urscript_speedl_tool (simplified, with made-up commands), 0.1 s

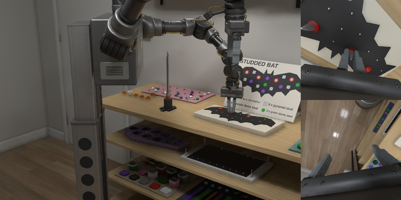R 266 228 1217, 0 100 0, 6 0 100, 110. L 411 634 1867, 0 100 0, -94 0 35, 13. Base. Camera 679, -1 29 96, 100 2 0

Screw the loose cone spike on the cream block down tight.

right: speedl(in_tool([0.000, 0.000, 0.000, 0.00, 0.00, 0.00]), a=5)
right: rq_move(0)
left: speedl(in_tool([-0.002, -0.003, 0.000, 0.01, 0.00, 0.98]), a=5)
left: rq_move(202)
set_base([0.000, 0.000, 0.00])
